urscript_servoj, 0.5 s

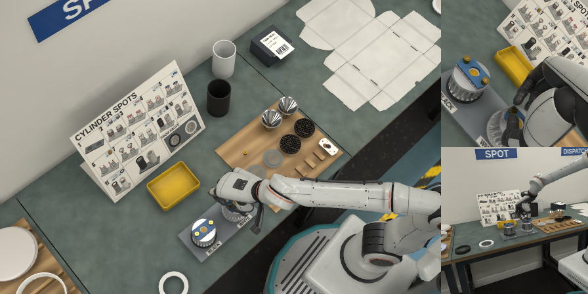R joints -30 -14 125 -30 42 20, 490 217 91, -1 -1 -100, 98 18 -1, 8, tips 24 46 154, 25 88 156, 9 62 105, -14 57 94, -31 56 84. Torso joints 325. Base. Camera 214 678 1566, 26 -36 -89, -76 -65 4
servoj([-0.5158, -0.2443, 2.1731, -0.5305, 0.7326, 0.3577])
rq_move(240)
set_thumb([0.024, 0.046, 0.154])
set_index([0.025, 0.088, 0.156])
set_middle([0.009, 0.062, 0.105])
set_ring([-0.014, 0.057, 0.094])
set_little([-0.031, 0.056, 0.084])
set_torso([0.325])
set_base([0.000, 0.000, 0.0000])

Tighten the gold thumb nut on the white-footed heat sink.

servoj([-0.3523, -0.2215, 2.1540, 0.0923, 0.6980, -0.6125])
rq_move(241)
set_index([0.025, 0.087, 0.156])
set_middle([0.009, 0.061, 0.105])
set_little([-0.030, 0.056, 0.084])
set_base([0.000, 0.000, -0.0001])
